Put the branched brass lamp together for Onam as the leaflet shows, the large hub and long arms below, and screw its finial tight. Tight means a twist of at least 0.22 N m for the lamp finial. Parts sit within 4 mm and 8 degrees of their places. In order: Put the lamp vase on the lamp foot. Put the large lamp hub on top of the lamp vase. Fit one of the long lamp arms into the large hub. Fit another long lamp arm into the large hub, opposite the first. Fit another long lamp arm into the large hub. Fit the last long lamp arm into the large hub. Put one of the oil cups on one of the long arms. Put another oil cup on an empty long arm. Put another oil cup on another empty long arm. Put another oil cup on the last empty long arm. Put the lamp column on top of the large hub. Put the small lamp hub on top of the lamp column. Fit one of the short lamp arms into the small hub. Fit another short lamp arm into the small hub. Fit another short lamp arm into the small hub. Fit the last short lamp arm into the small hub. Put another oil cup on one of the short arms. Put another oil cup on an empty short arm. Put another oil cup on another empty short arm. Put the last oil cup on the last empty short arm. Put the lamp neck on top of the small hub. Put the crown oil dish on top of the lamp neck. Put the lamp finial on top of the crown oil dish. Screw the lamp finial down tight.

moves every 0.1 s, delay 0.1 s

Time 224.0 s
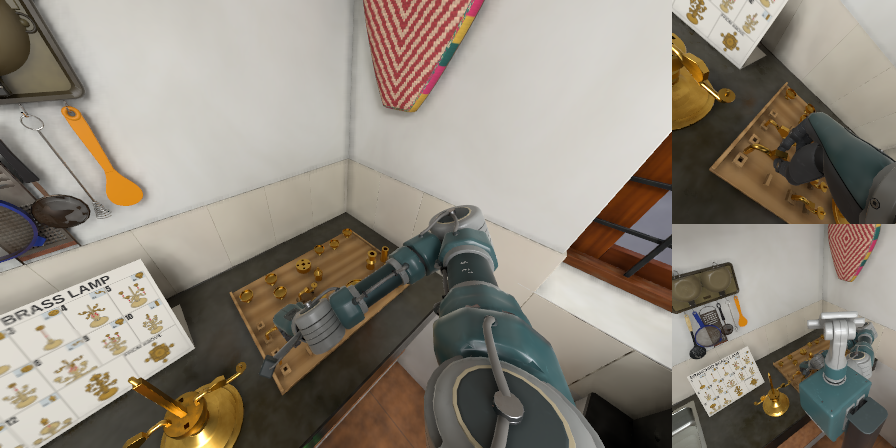C538 R467642320500600501423500564000t515535624i518555626m506544564r490541557l479540552e559569334 E460538

R444469523500469500500
R440473519500467501500e465475512
R438475510500466502500t503515495r500502499l500501500
R438474496501466502500
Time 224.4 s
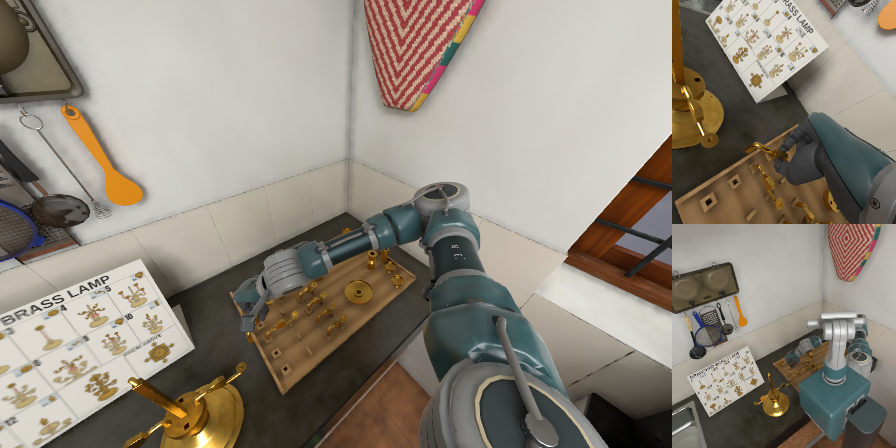C538 R444630327499600500403499524000t515535624i516555625m506545563r490542556l478541551e545558339 E460538

R441475481501466502500
R447476467500466502500
R453478456500467502500
R459481451500469502500
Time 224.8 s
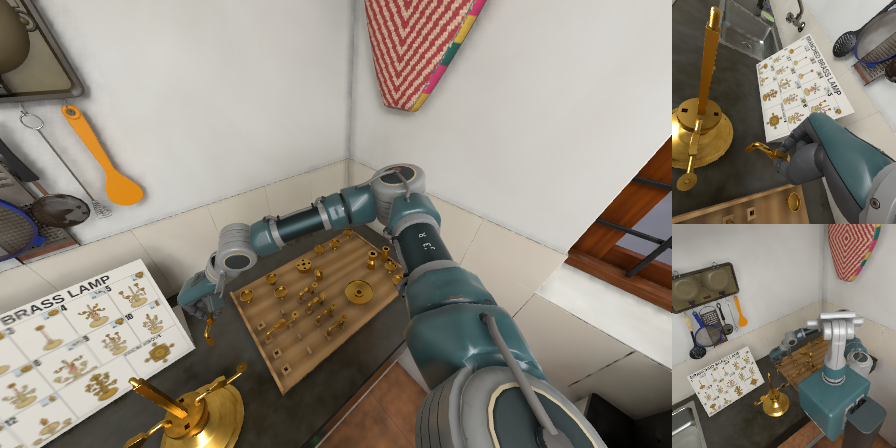C538 R421620316497600499403497477000t515535624i516555625m506545563r490543556l478542551e524553340 E460538

R463487450500472501500e453507494
R471500459499476501500e459513493
R481517471499480501500e470521493
R493527482499486501500
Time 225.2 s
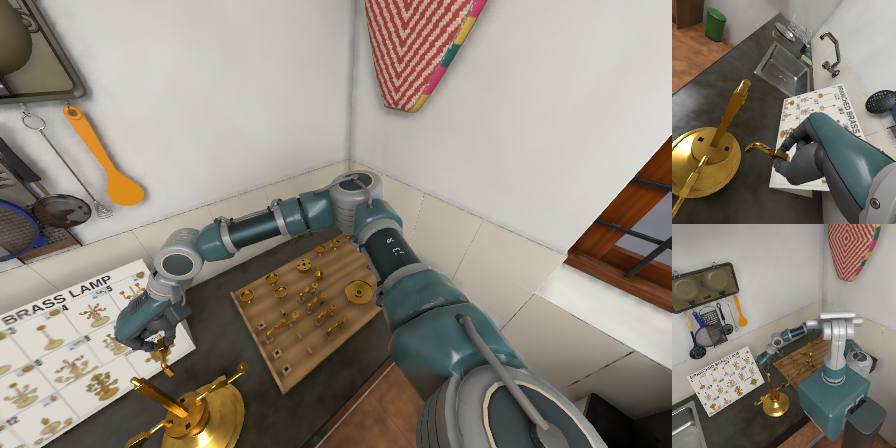C538 R409620301496600497416495445000t515535624i516555625m506545563r490543556l478542551e508558338 E460538

R503526487500492500500
R508519488
R508512489
R506506491
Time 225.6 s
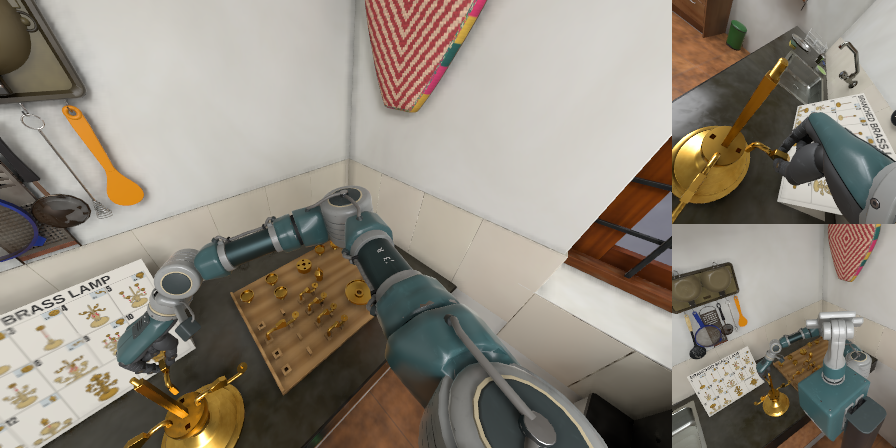C538 R411629296497600496421495440000t515535624i516555625m506545563r490543556l478542551e506564337 E460538

R503502495
hold
hold
hold
R501505498502500500500
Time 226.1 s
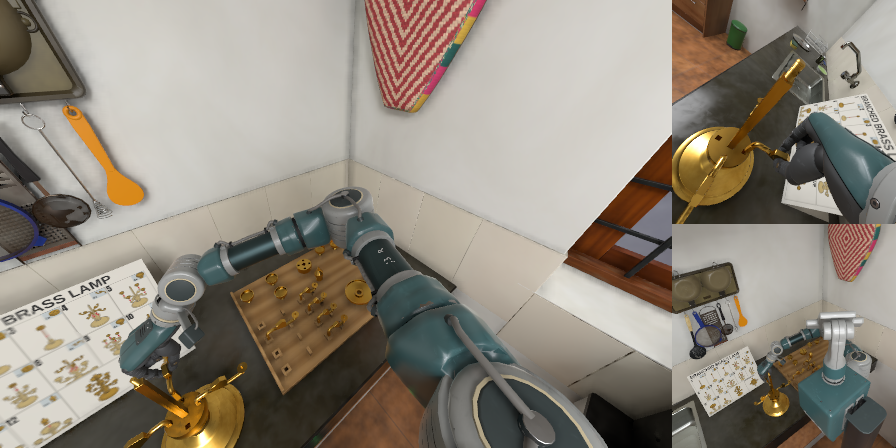C538 R412630295497600496420495440000t515535624i516555625m506545563r490543556l478542551e507564337 E460538

R501510497504500501500
R500510497
R499506497502500500500
R498504498
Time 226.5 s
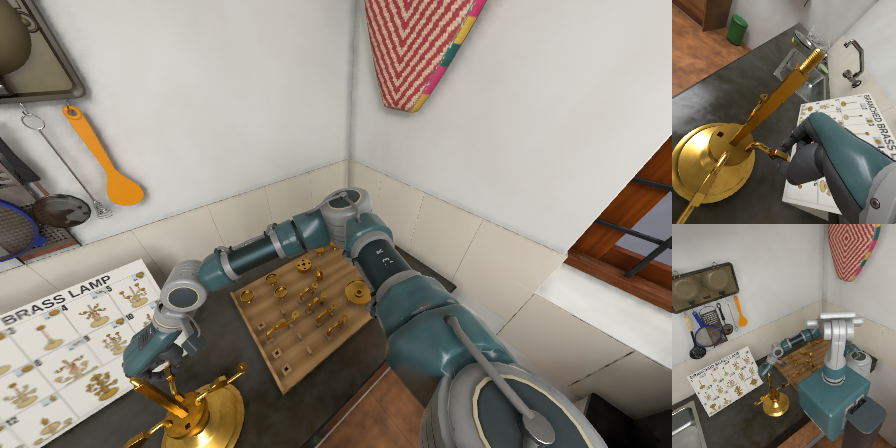C538 R412633295496600500421496439000t515535624i516555625m506545563r490543556l478542551e506564337 E460538

R498503498
R498502498
R498502498
R500504498
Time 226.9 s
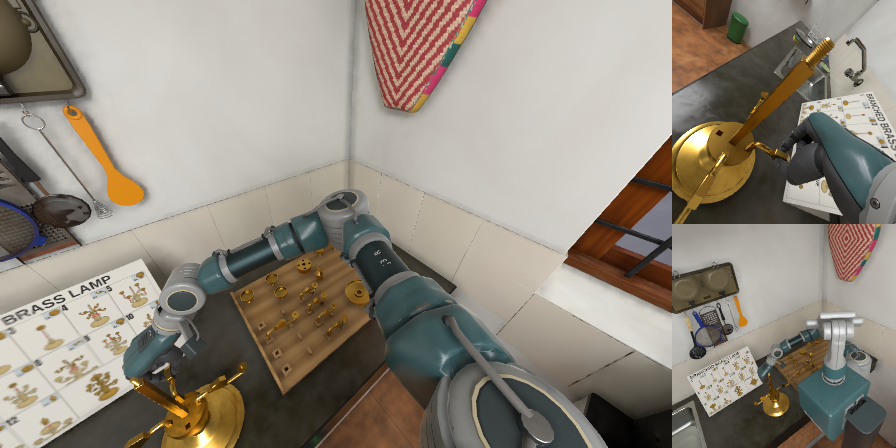C538 R411634295496600500420497439000t515535624i516555625m506545563r490543556l478542551e505565337 E460538

R502504497e500500500
R502503497
hold
hold
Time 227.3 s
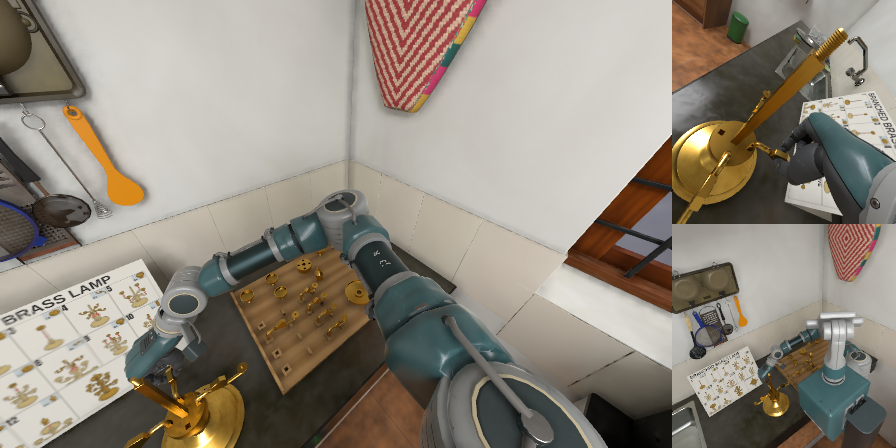C538 R411636294496600501420497439000t515535624i516555625m506545563r490543556l478542551e505565336 E460538

R500499499
hold
R500500499
R501503498500501500500
R501505498
R501506498
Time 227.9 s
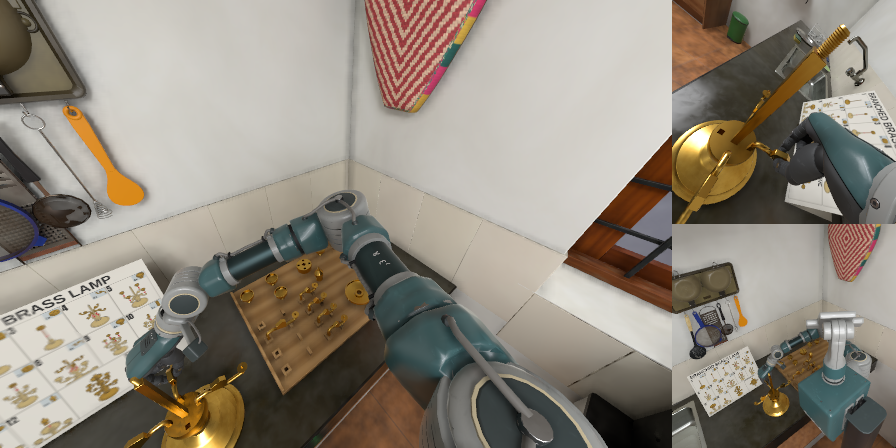C538 R412637294496600500420497440000t515535624i516555625m506545563r490543556l478542551e505566336 E460538

R500505498
hold
hold
hold
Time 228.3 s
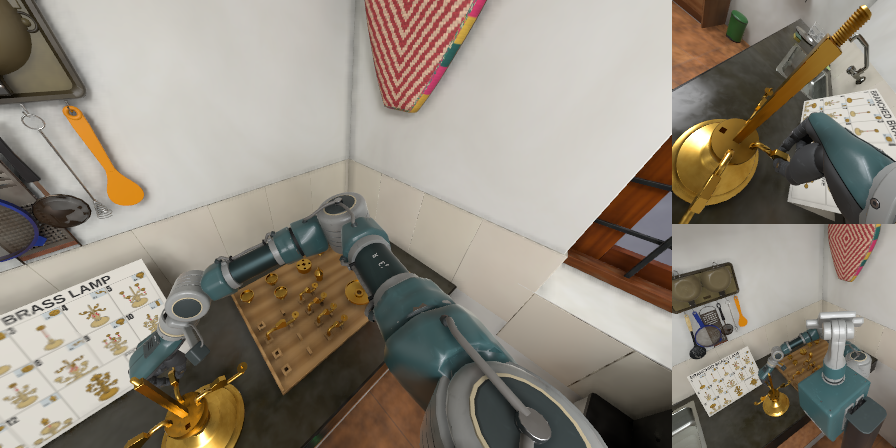C538 R412639294496600500420497440000t515535624i516555625m506545563r490543556l478542551e505567336 E460538

Rt501508498i501492497
Rt501500500i500499500
R500499499499500499500t500499500i500501500
Rt500499500i500501500
R500499498t500498500i500502500
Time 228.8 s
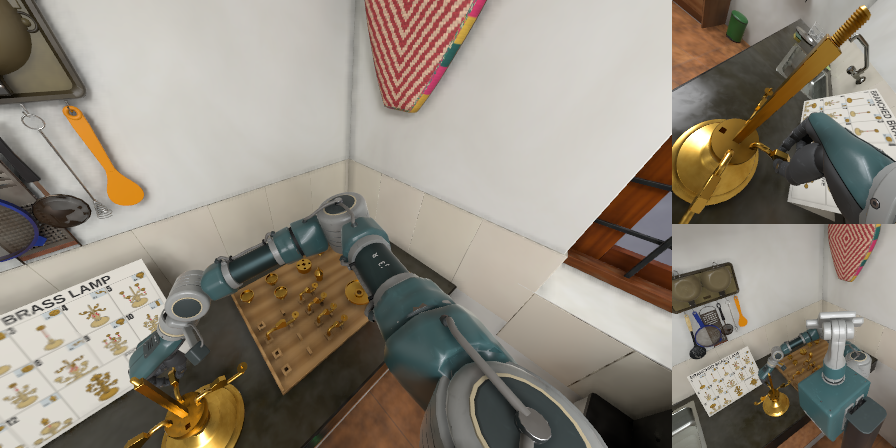C538 R412639295497600499420497440002t515533624i516556626m506545563r490543556l478542551e505567336 E460538

R500497498t500497500i499502500
R500491498t500491500i499511499m500500502r500498503l500499503
R501484499501501501500i499511499m500499507r500499503
R502469500501506501500t500495500i499509500m500500505r500498506l501498506e505478503
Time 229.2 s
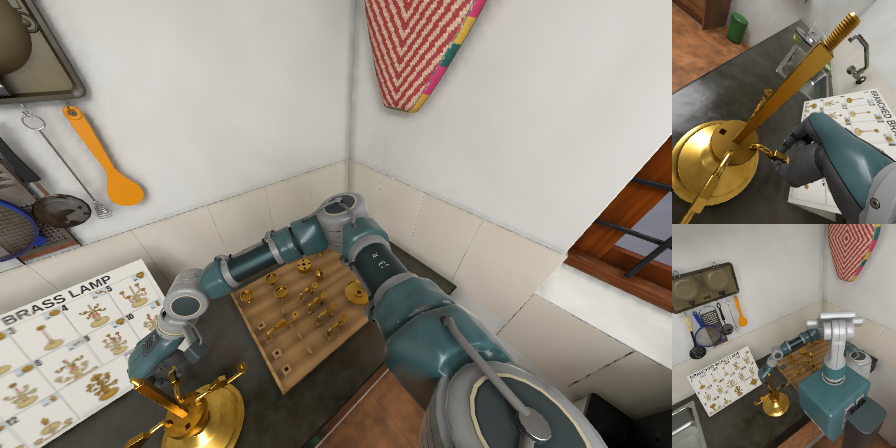C538 R412637294497600499420497440007t515530624i516559626m506545563r490543556l478542551e505566336 E460538

R505455502501513500500m500500503r500499504l500499503
R515448511500521499500m500499504l500500503
R527456522500529499500r500500502l500500502
R539479533500534499500m500499504r500500502
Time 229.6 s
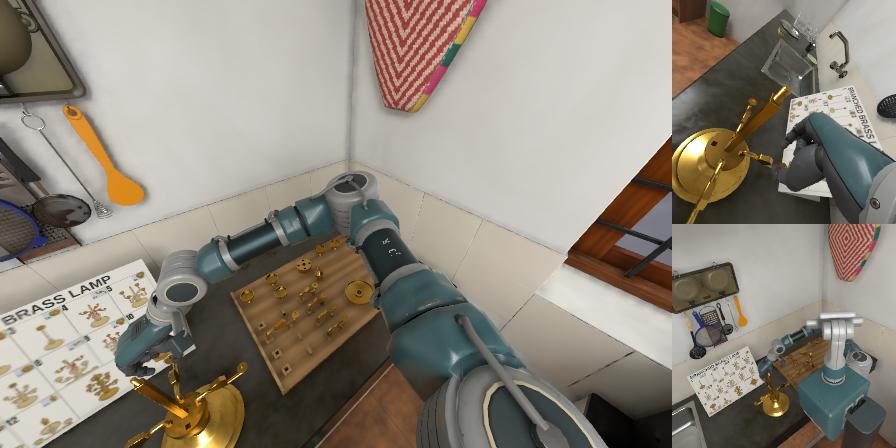C538 R416619298497600501409498459016t515525624i515569626m506543570r490541562l478540557e516551339 E460538

R545503538499536499500r500500502e551495504
R545522540499537499500m500501502r500500502l501500501
R543530538499538499500
R542535536499538499500
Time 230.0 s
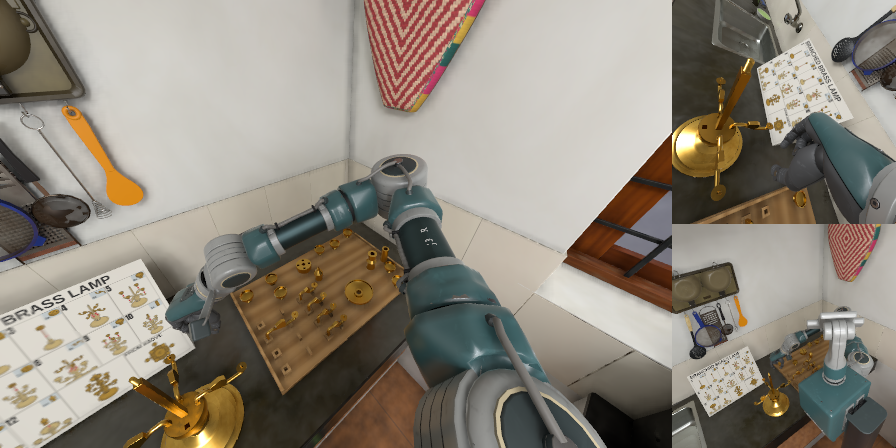C538 R433621314498600501400498508016t515525624i515569626m506543573r490541565l478540558e535553340 E460538

R540536535499537499500r500499501l500499501
R538537532499534499500m500500501e527523495
R534537529500531499500e521518496
R528535524500526499500
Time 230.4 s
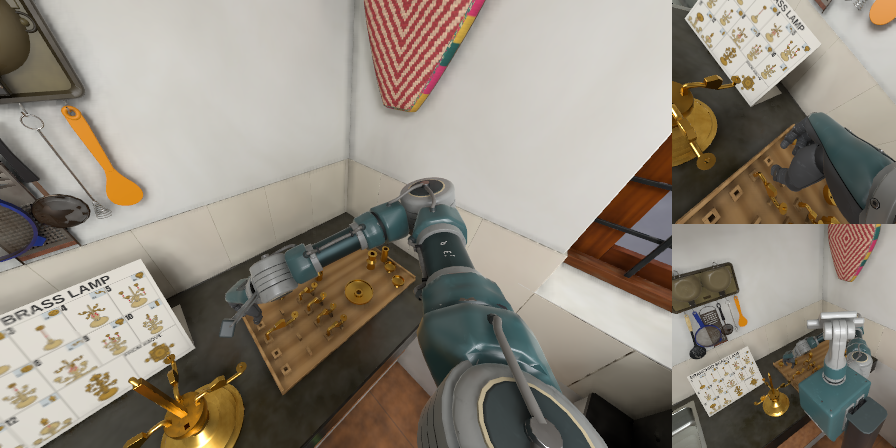C538 R448633327500600500413500550016t515525624i515569626m506543574r490540566l478539559e545561339 E460538

R522533519500521499500
R514529512500516500500
R508526506500512500500
R504519502
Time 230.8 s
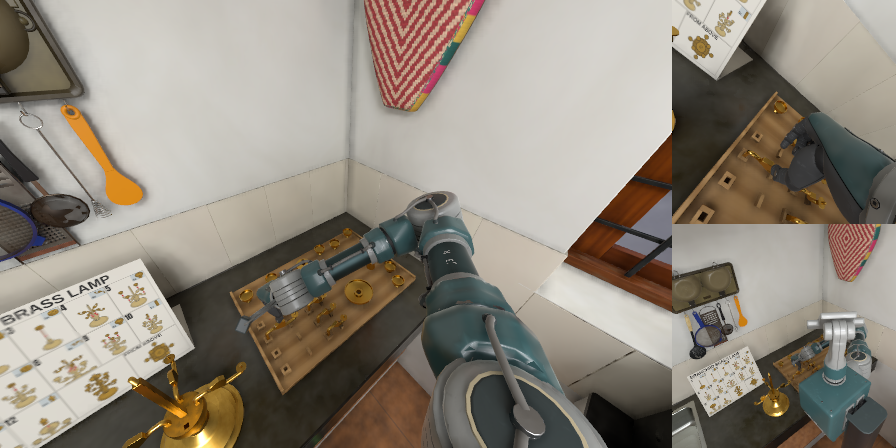C538 R458648335500600500435500576016t515525624i515569626m506543574r490540566l478539560e548569337 E460538

R501513499
R500506499
R500503498500501500500
hold
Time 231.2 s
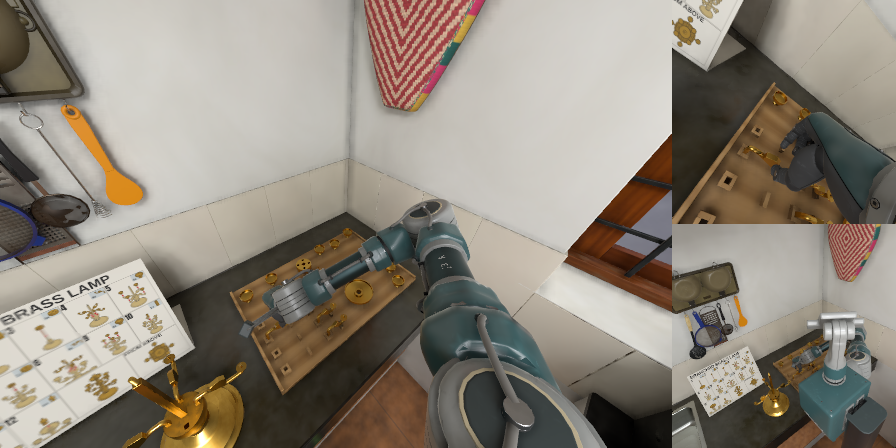C538 R459653336500600500437501578016t515525624i515569626m506543574r490540566l478539560e548571337 E460538

hold
hold
R500506498t500504500i500494500
R500513498
R500517498i500493500
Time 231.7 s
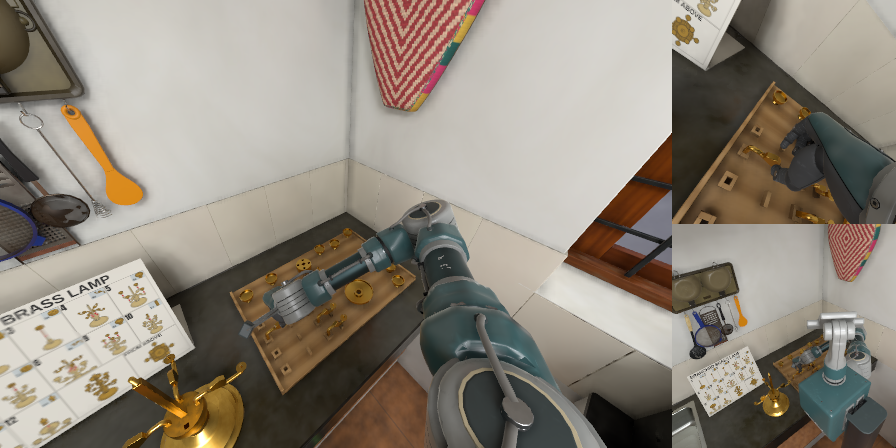C538 R459655336500600499438501578013t515527624i515566626m506543574r490540566l478539560e547573337 E460538

R500515498t500504500i501493499e495504500
R500509498i501493500e496502500
Rt500503500i501494500
R500500499t500503500i500495500
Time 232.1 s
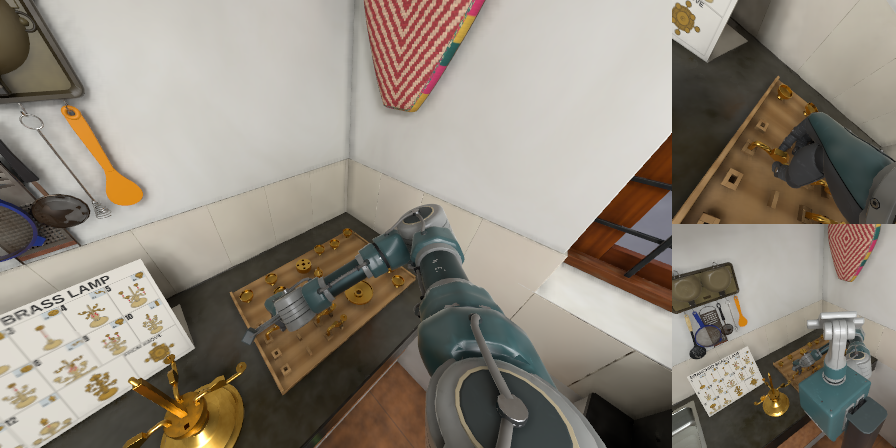C538 R459660336501600499438501578005t515531624i516558626m506543574r490540566l478539560e546574337 E460538

Rt500504500i501494499
Rt500504500
Rt500505499i501494498m500500499
Rt501511496i502489495m500500497r500500497l501501498
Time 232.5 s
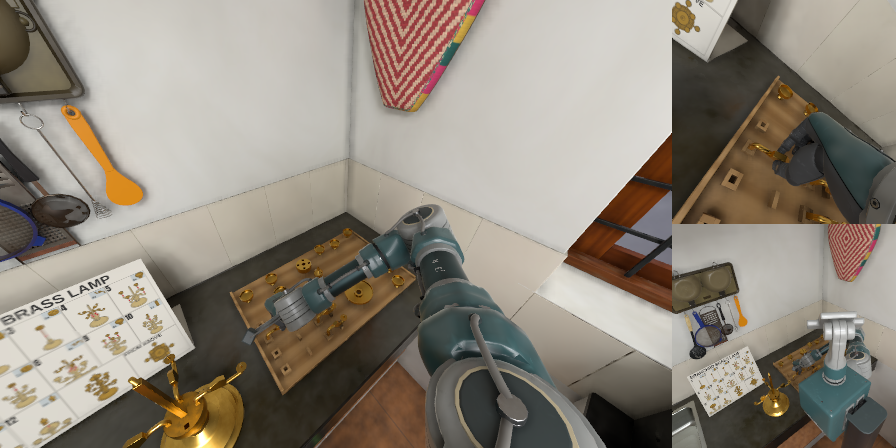C538 R459660336500600499438501578002t515532625i516555626m506543574r490540566l478539560e546574337 E460538

Rt502516494i503484493
Rm500500497r500500497l501501497
Rt501515495i502484494m500500497r500500497
Rm500500497l500500498
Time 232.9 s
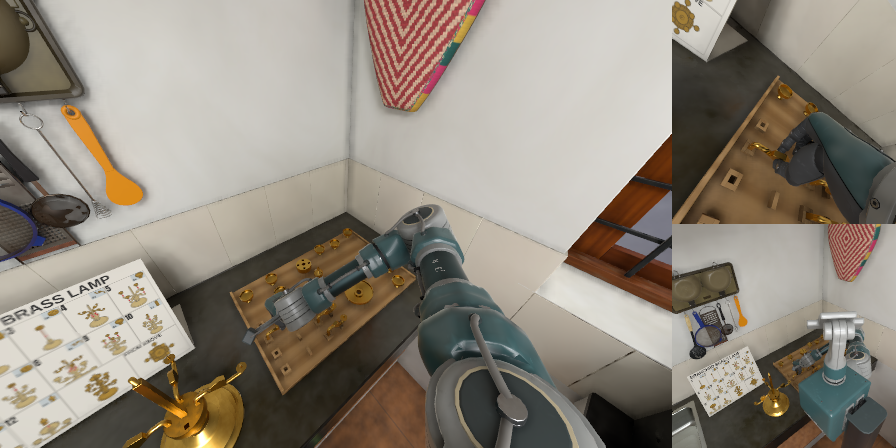C538 R459660336500600499438501578000t516534624i518554625m506543571r490540563l479540557e546574337 E460538

Rm500500497r500500497l500500498
hold
R500495498m500500497r500501497l500501498
R500488498
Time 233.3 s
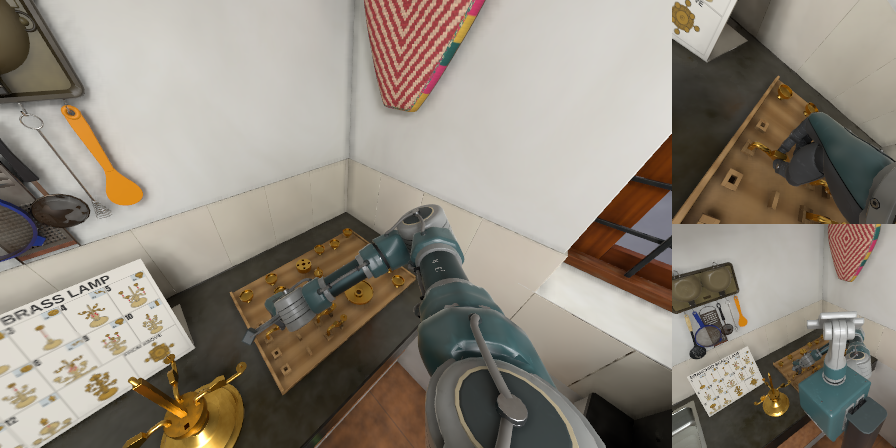C538 R459660336500600499438501578000t515534624i516554626m507543568r490540560l479540555e546574337 E460538

R500477496501495500500m500500497r500501498l500501498
R501467491501486500500
R503462484500476500500m500501498r500501498l500501498
R505464476500468500500e527471496
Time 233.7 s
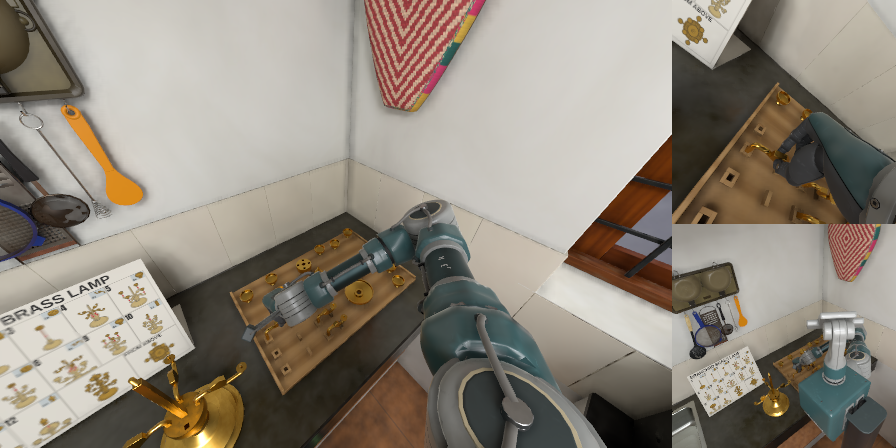C538 R459650334500600500429500570000t515534624i516554626m507544565r490541558l478541552e552568337 E460538

R505470470500463500500
R505474467500461500500t502515495m500501499r499501499
R505478466500461500500
R506480466500461501500
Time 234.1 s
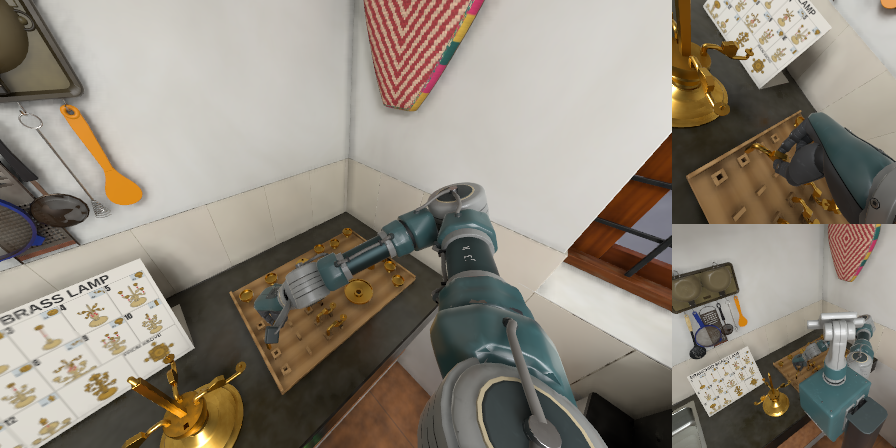C538 R461638323500600500404500526000t515534624i516554626m507545563r490542556l478542551e559558335 E460538

R506483467499461501500e500474498
R505484468499462500500e495474501
R504485469500462500500e493489501
R505487468500462500500
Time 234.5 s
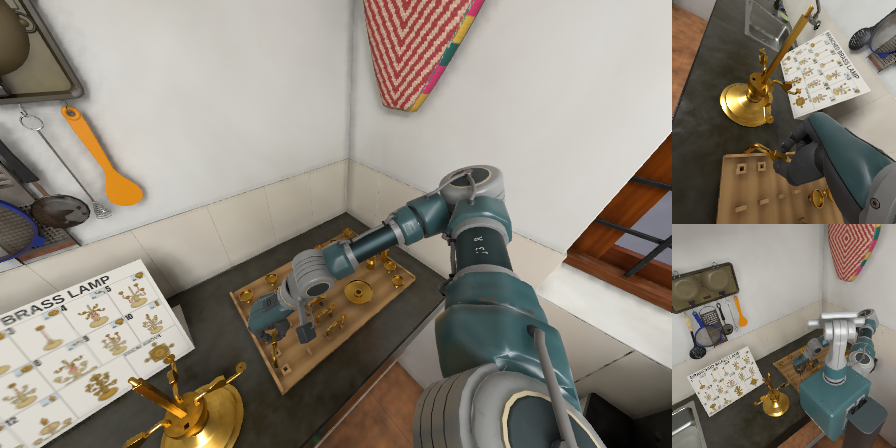C538 R463632310499600500404499474000t515534624i516554626m507545563r490542556l478542551e559551335 E460538

R506486467499461500500
R506485467499461500500
R504486468499460500500
R503487468499460499500
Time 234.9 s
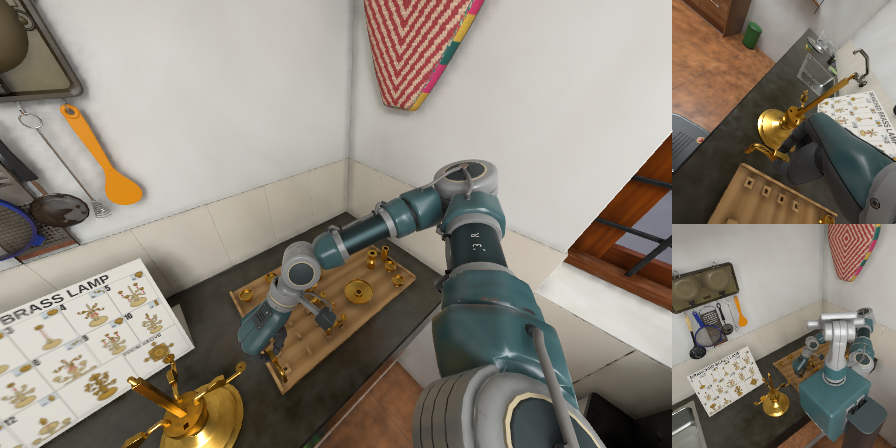C538 R465625298498600499431498428000t515534624i516554626m507545563r490542556l478542551e553550337 E460538

R502486468499461499500e464499508
R502486469499461499500e459495507
R500485470499461500500e455495505
R498485470499461500500e451496503
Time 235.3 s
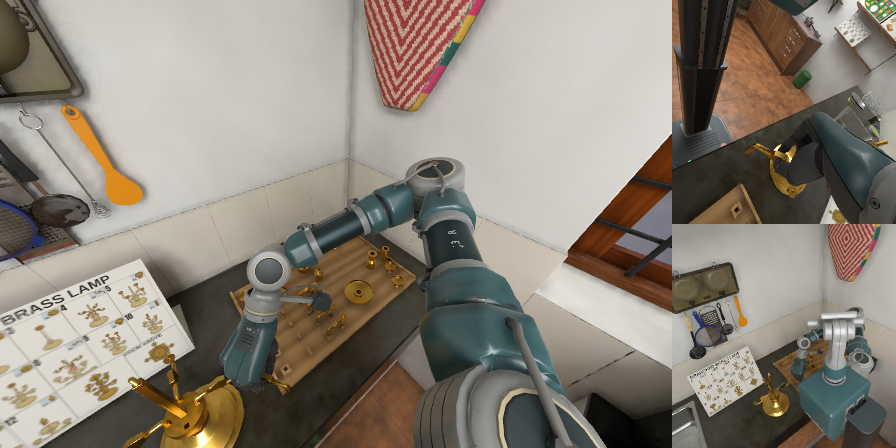C538 R466621287499600498472498404000t515534624i516554626m507545563r490542556l478542551e542550339 E460538

R496484470500462499500e448497501
R494483471500462499500e444495497
R490483472500461499500e441494493
R486483474500461500500e437493486
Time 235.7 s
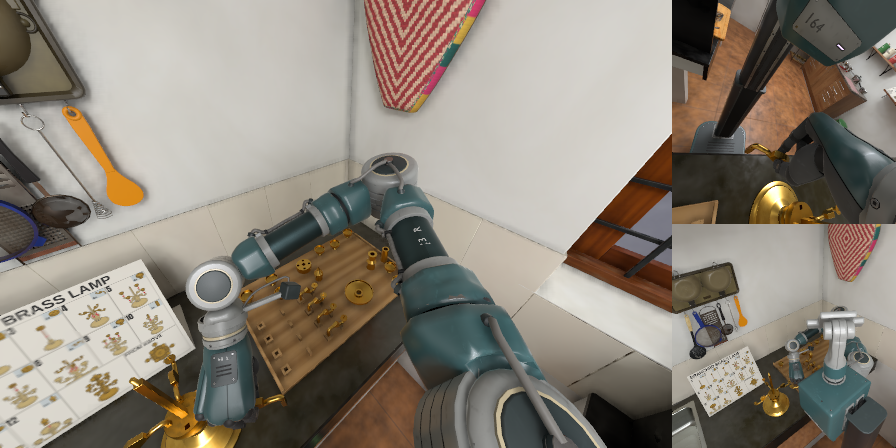C538 R464614274501600497533497406000t515534624i516554626m507545563r490542556l478542551e515547339 E460538

R482483477500462500500e439494482
R478484482500462499500e440494477
R473485486500462499500e443494473
R470486489500462499500e445497469
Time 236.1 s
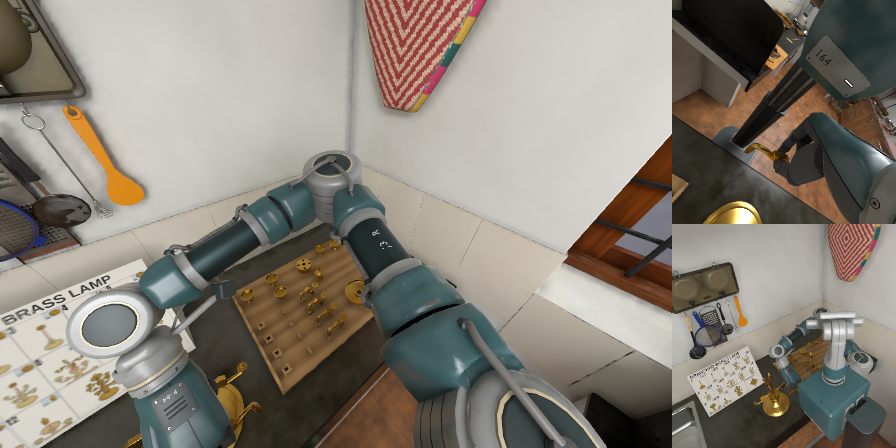C538 R457607266503600497577496437000t515534624i516554626m507545563r490542556l478542551e490544330 E460538

R467490491500462500500e450498467
R466496492500461500500t503515495r500501500e453500464
R469505493501461500500e458504464
R475518494501462500500e465511468
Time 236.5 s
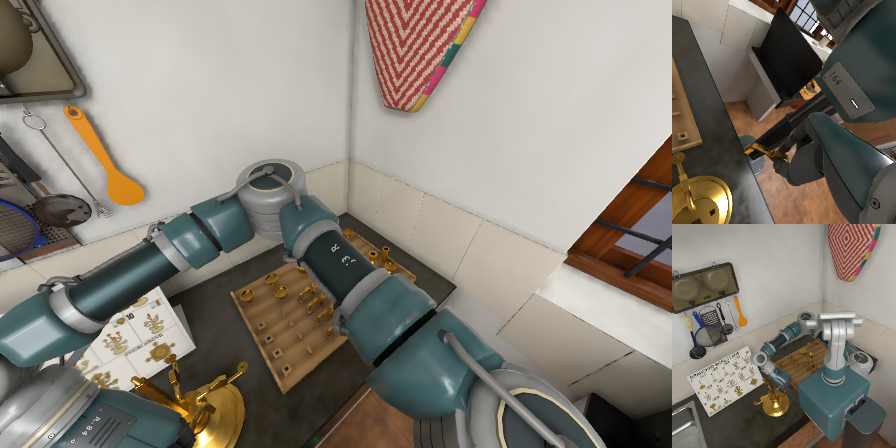C538 R444604263504600498599495486000t515534624i516554626m507545563r490543556l478542551e471545316 E460538

R484529496501463500500e475522477
R492535498501465500500e482531483
R498535499501468500500
R500532501501472501500e493525493
